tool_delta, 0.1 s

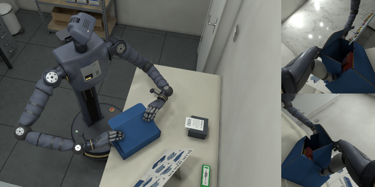R -128 1311 612, 78 62 9, 54 -73 43, 89, tips 16 -5 125, 22 100 125, 4 100 126, -12 100 121, -28 100 105. L 65 1309 754, -28 61 -75, 52 75 41, 84, tips 15 0 125, 21 -100 125, 4 -99 126, -13 -100 122, -28 -99 105. Base. Camera 1437, 1 81 59, 100 -1 0

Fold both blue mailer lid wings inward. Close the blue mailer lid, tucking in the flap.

R500492499500498498501t500499500i500499500m500500500r500499500l500500500 L501513500501498502505t500506500i500501500m500500500r500500500l499499500
